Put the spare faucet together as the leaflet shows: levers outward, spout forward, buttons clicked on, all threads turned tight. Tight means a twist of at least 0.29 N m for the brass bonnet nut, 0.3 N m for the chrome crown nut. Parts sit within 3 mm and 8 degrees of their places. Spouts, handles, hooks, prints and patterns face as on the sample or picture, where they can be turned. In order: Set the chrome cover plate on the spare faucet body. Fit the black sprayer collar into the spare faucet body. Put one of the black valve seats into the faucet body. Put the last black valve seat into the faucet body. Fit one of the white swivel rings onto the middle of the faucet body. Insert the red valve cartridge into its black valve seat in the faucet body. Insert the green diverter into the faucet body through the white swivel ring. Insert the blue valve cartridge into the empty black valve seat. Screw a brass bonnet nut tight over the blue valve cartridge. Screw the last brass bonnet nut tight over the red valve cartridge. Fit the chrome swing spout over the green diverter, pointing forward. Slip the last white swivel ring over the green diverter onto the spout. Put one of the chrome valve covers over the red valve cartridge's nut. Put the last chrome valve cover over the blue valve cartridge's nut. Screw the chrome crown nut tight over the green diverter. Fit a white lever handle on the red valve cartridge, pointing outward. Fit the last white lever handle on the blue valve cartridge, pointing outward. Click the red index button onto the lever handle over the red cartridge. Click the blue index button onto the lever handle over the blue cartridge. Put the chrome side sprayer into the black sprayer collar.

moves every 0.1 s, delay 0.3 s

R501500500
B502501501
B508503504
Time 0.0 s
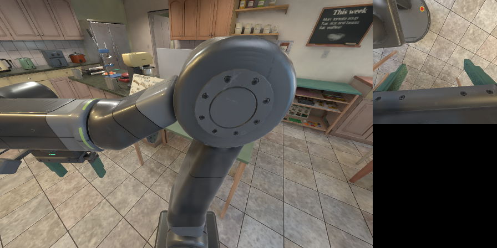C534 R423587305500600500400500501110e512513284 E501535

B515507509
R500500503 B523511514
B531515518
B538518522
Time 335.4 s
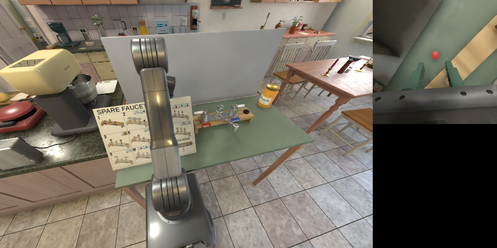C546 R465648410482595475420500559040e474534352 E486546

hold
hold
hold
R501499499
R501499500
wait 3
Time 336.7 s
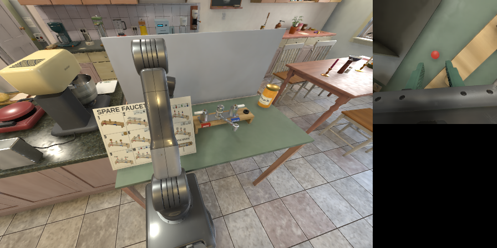C546 R465649410482595476419500559040e474534352 E486546

R495525493500500501500
R496522493
R497515495500500500500
R498508496
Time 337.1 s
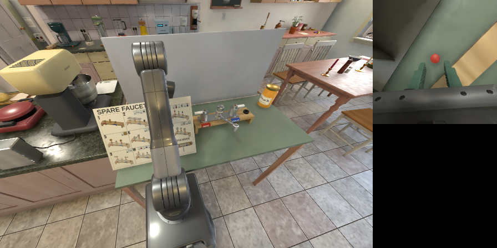C546 R464657409482595475419500559034e473537355 E486546

R499506497
hold
hold
hold
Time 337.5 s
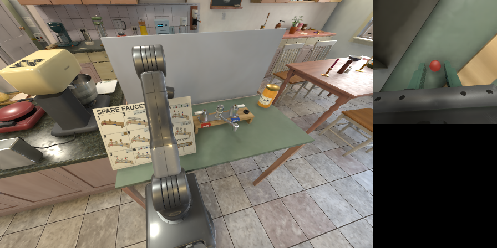C546 R462664407481595475419500559034e472540358 E486546

R500499500500500500466
hold
hold
hold
hold
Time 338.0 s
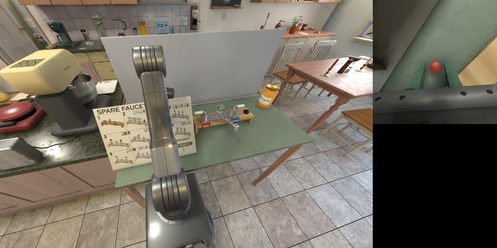C546 R462665406481595475419500559034e471540358 E486546

hold
R502493500
R504482503
R509469506
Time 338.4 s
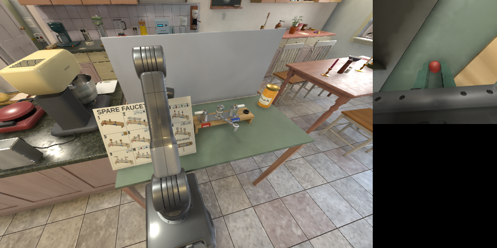C546 R462665407481595475419500559021e471540358 E486546

R516459507
R523455507
R530457504
R536462502
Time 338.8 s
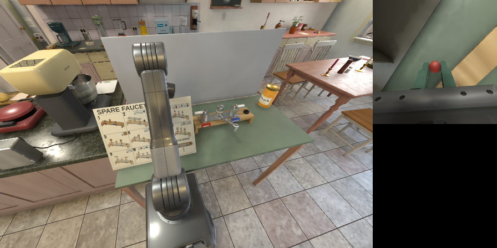C546 R465656409481595475419500559021e473537356 E486546

R540466499
R543470497
R546474495
R548477493
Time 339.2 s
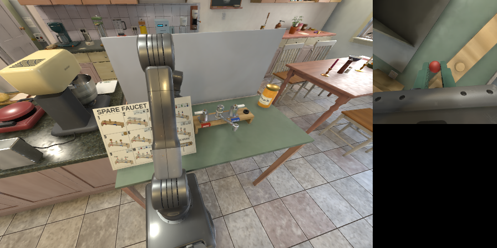C546 R479638411481595475419500559021e480531349 E486546

R548479492
R548481492
R549483492
R549484492
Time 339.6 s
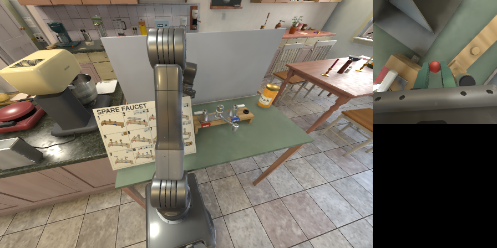C546 R498627409481595475419499559021e489527344 E486546

R547485492
R541489492
R532495494
R521500496
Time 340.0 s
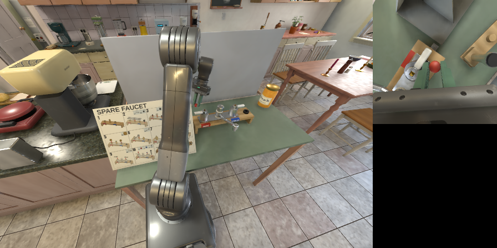C546 R519620406481595475419499559021e498526342 E486546

R510502497
hold
R499500498
hold
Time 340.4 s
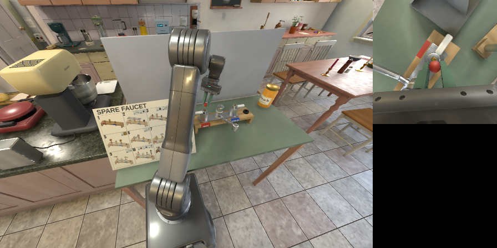C546 R532619404481595475419499559021e504527342 E486546

hold
hold
hold
R498499498
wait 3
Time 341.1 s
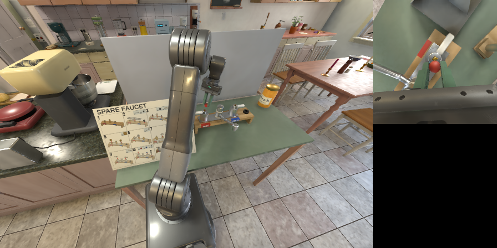C546 R532619404481595475419500559021e505527342 E486546

R497505495
R495511492
R495511493
R497507496
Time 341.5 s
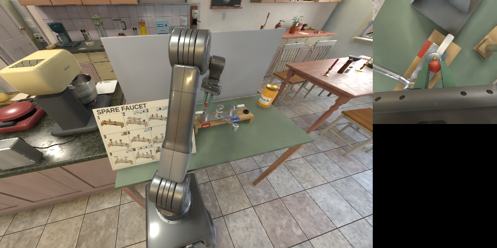C546 R532619404481595475419500559021e504527342 E486546

R498504497
R499502498
R499501499
R499501499
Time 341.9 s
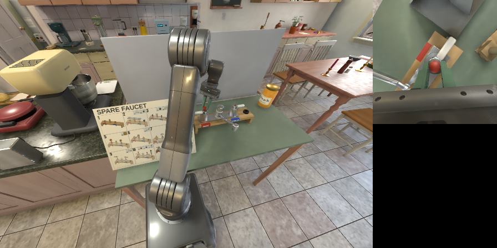C546 R531623402481595475419500559021e504527342 E486546

R499501498
R499501498
hold
hold
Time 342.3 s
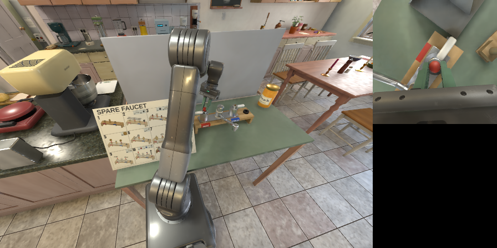C546 R530625402481595475419500559021e504527342 E486546

hold
R500500499
R500501499
R499504499
R499507498
R499510498
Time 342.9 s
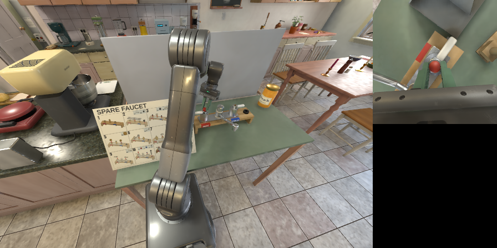C546 R530625402481595475419500559021e504527342 E486546

R499513498
R499514499500500499500
R499514499
hold
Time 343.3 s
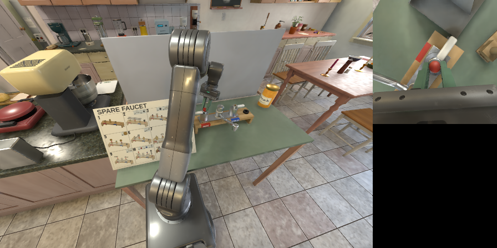C546 R531626402481595475419499559021e505527343 E486546

hold
R499508498
R499503498
R499500498
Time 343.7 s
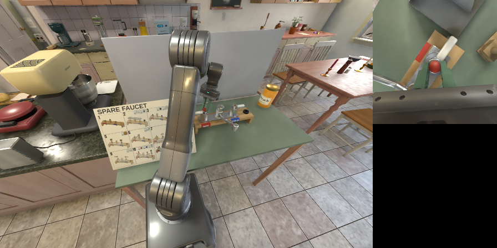C546 R531626402482595475420500559021e505527344 E486546

R499498498
R499496498
hold
R499495498
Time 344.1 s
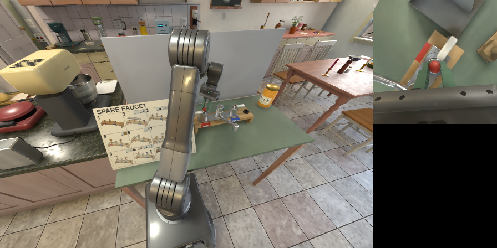C546 R530626402482595475419500559021e504527343 E486546

hold
hold
R499499498
hold
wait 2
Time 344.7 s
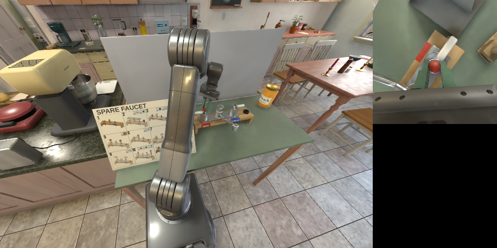C546 R530626401482595476419500559021e504527342 E486546

R499499499500500500500
hold
hold
hold
R499499499500500500514
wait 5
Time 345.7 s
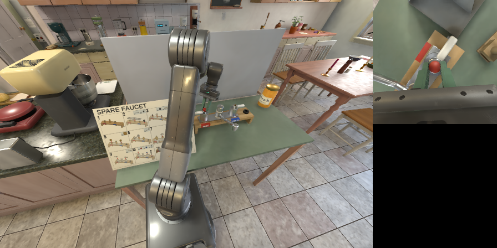C546 R530626402482595475419500559021e504527343 E486546

R500496498
R500484499500499500500
R501475504500497500500
R506485520500491500500
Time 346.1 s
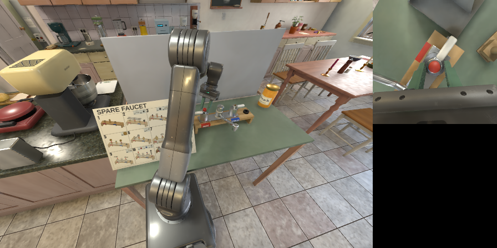C546 R530626402482595475419500559035e504527343 E486546

R512501535500486500500
R514514539499483500500
R515519534500482500500
R516520527500482500500
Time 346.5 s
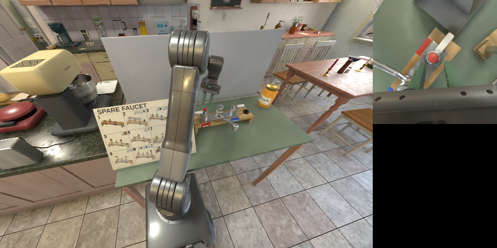C546 R533620408484595474414500552035e504528344 E486546

R519519523501482500500
R522519520501481500500
R526519517500481500500
R529519513500482499500
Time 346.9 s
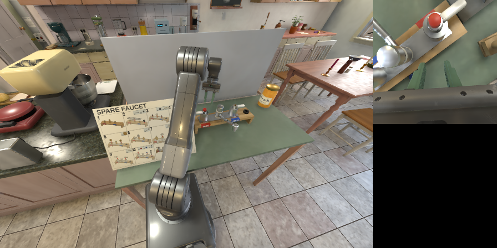C546 R539628422491595470404500527035e507541358 E486546

R532519511501482499500
R533521510501483500500
R533523508500484500500
R526522506500488499500
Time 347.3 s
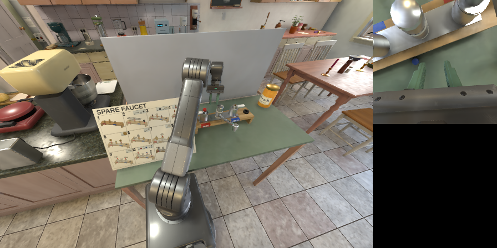C546 R551636429500595469400500500035e511552367 E486546

R517518504501492499500
R508511501501495499500
R502506499
hold
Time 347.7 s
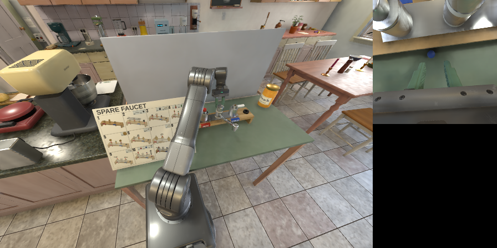C546 R564646433506595469402500479035e517563373 E486546

R499500499500500500500
hold
hold
R500509495
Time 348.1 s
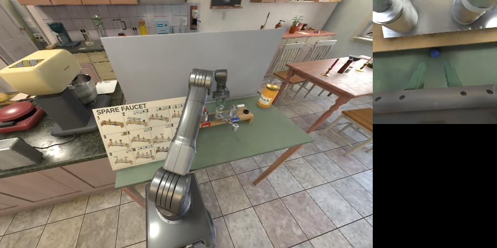C546 R565649433508595470403500476035e518565374 E486546

R501520492
R501527491
R501527491
R501522492
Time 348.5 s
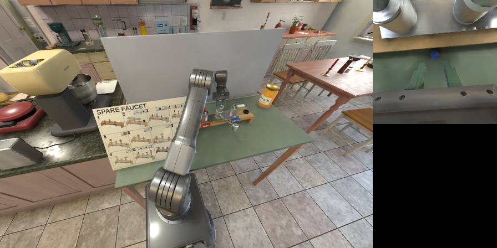C546 R565652432508595470403500476035e518565374 E486546

R501515494
R500509496
R499505497
hold
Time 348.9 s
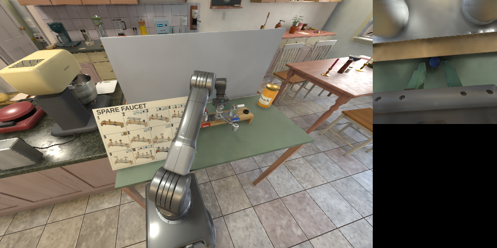C546 R566663429508595470403500476035e519567374 E486546

hold
hold
R500499498
R500499498500500500465
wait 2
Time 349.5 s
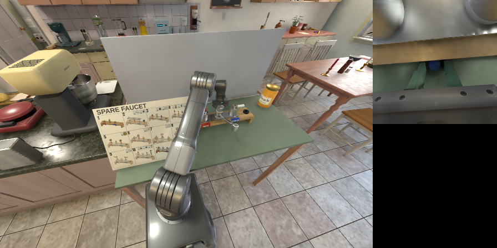C546 R566665429508595470403500476035e520568375 E486546

R499499499
hold
hold
R499497500
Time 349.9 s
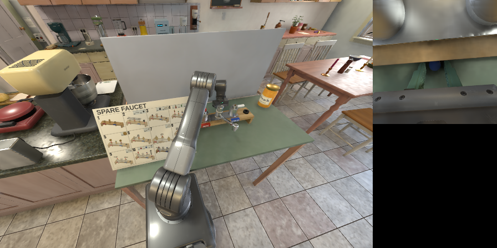C546 R566665429508595470403500476035e520568375 E486546

R498487502
R498475505
R498461507
R500453508
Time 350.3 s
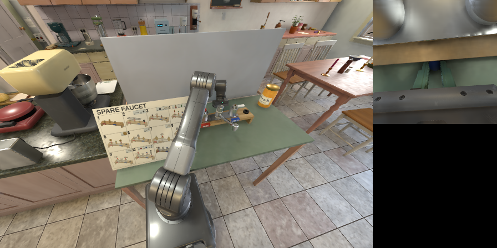C546 R566665429508595470403500476021e520568375 E486546

R504448504
R508448497
R514452487
R519456480
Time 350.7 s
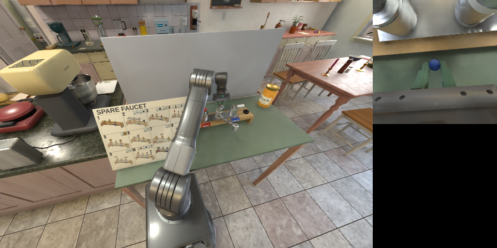C546 R566650432508595470403500476021e518564373 E486546

R522461475
R522467474
R520476476
R515484481
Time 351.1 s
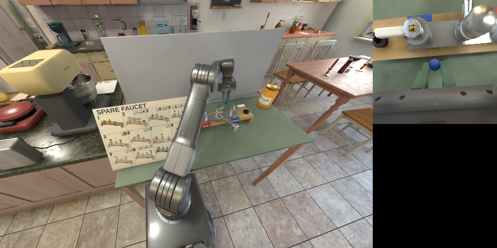C546 R572629428508595470403500476021e520557368 E486546

R508493488500500500500
R503498494
hold
R500500499
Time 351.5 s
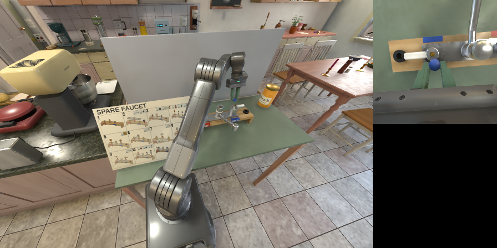C546 R581619419507595470403500476021e524550361 E486546

hold
hold
R500505494
R500511490
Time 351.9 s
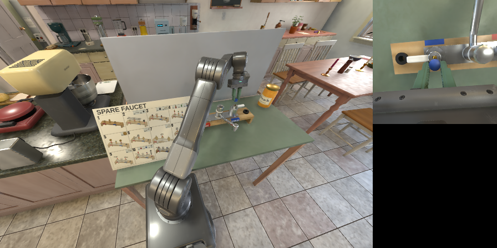C546 R582619418507595470403500476021e524550361 E486546

R500511491
R500507495
R500504498
R499502499
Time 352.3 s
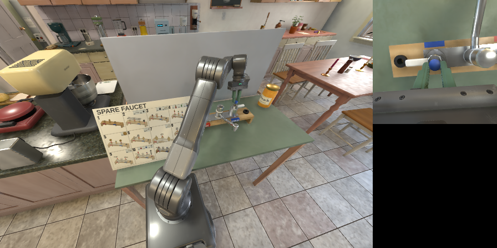C546 R582622416507595470403500476021e524549360 E486546

R499501499
hold
R499501498
R499502498
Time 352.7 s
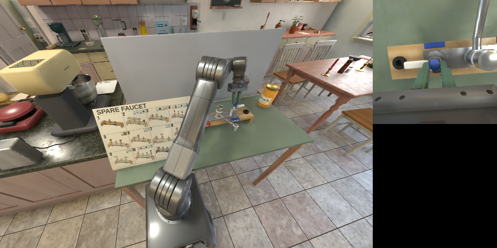C546 R582624415507595470403500476021e524549359 E486546

hold
hold
hold
R499500498
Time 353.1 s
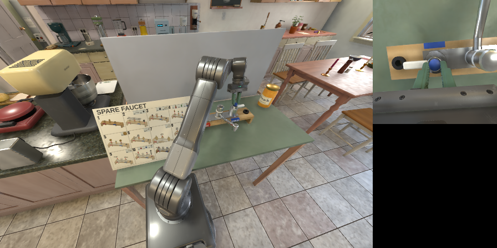C546 R582625415507595470403500476021e525549359 E486546

R499501498
R499504498
R499507498
R499510498
R499512499
R499514499
